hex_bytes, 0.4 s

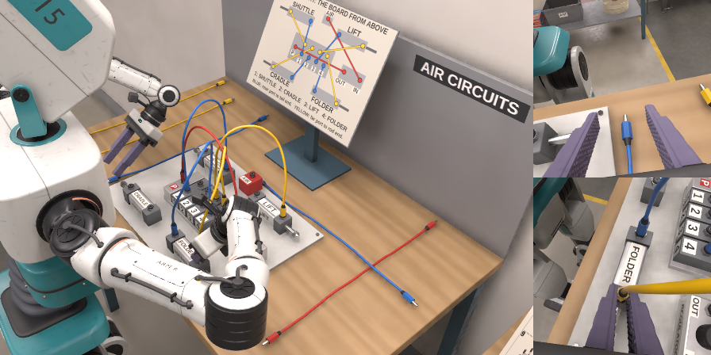R -152 931 839, -40 85 35, 66 0 75, 13. L -439 953 1201, -64 63 -45, -57 1 82, 62. Base. Camera 1000, 0 64 77, 100 0 0

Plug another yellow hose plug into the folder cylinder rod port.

8008008007FC8067FEC8B800800800800800800847800800800
